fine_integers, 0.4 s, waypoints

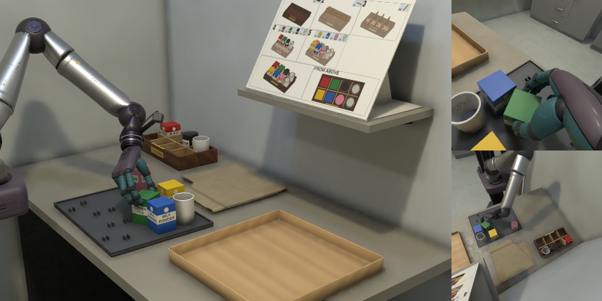R 403 -218 78, 20 -42 -88, -90 -43 0, 50, tips 15 16 125, 24 80 126, 7 80 125, -10 40 63, -21 39 57. Base. Camera -342 -1607 717, 56 77 -32, 81 -59 -2
40266,-21839,7797,23837,-15112,5951,4953,1548,1570,12453,2372,8013,12550,664,8033,12541,-969,4033,6306,-2113,3927,5681,0,0,0

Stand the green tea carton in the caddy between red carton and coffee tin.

40392,-21769,12620,24215,-14612,6013,3422,1605,2612,12365,2345,7357,12446,652,7380,12430,-962,4027,5833,-2066,3959,5344,-10,-23,0
